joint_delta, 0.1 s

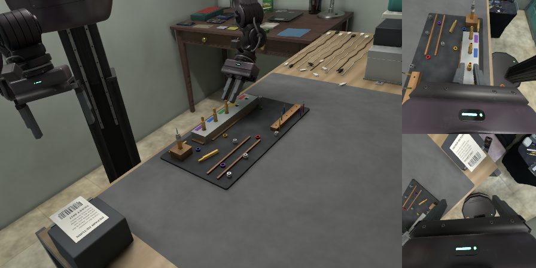R joints 10 -4 -24 113 2 -114 32, 460 -52 221, 16 7 -99, -16 -98 -10, 110. L joints 55 100 -116 101 -4 37 -146, 282 404 82, 37 -63 -69, -86 -50 0, 20. Torso joints 834. Base. Camera 1133 91 539, -82 20 -54, 31 94 -13

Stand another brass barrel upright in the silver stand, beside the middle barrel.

R501499501499500500499500 L503539597577351406475500 B500500500
